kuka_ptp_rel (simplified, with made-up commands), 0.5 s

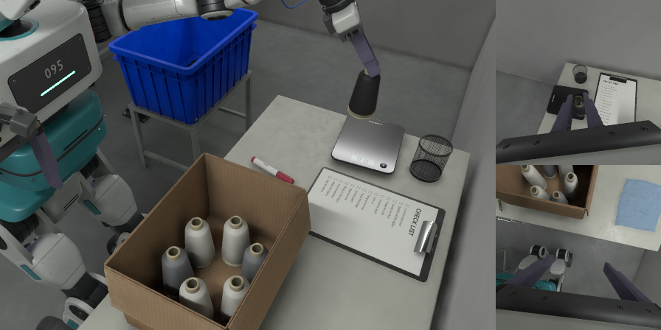R joints 126 65 -87 121 -57 111 -117, 311 -273 271, 0 0 -100, 0 -100 0, 128. L joints 99 26 -62 44 53 -89 30, 730 353 298, 52 18 -83, 33 -94 0, 24. Torso joints 297. Camera 819 -526 795, -30 66 -69, 91 41 0

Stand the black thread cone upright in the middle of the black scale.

L: PTP_REL {A1 -3.63, A2 -2.97, A3 0.55, A4 -20.73, A5 -3.48, A6 13.97, A7 -6.63}
L: GRIP(18.3)
